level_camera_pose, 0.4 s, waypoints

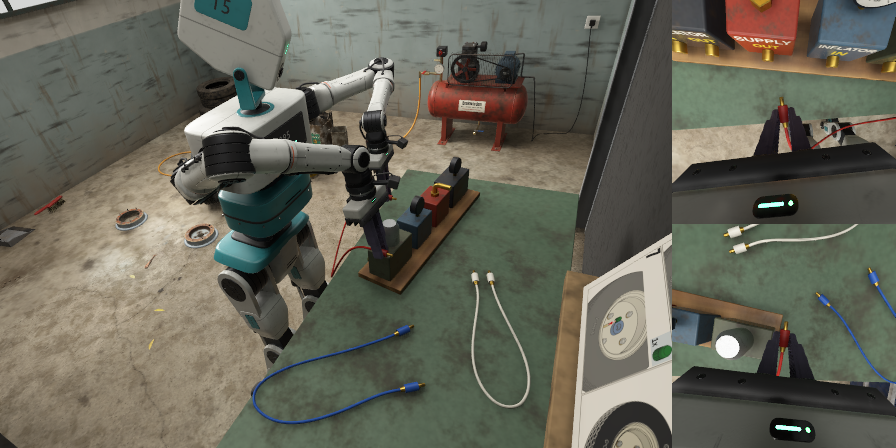R 35 706 810, 18 98 -11, -54 0 -84, 16. L 80 772 1154, 10 99 -4, -40 0 -92, 16. Base. Camera 853, -7 60 80, 99 11 0
R509677452518598489446500416016 L520693539510599496460500408016 B500500500

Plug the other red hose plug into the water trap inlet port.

R504676465517598487440500420000 L530699543516598489441500419000
